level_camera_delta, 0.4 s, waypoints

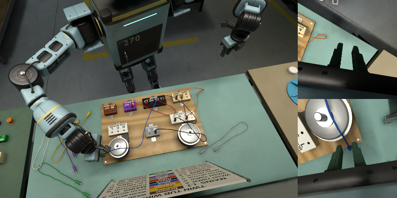R -260 833 169, 16 99 0, 3 0 -100, 23. L 360 682 629, -7 99 13, 89 1 46, 23. Base. Camera 916, -4 88 48, 100 5 0

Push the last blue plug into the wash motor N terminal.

R473545500500504502500 L500500500 B500500500
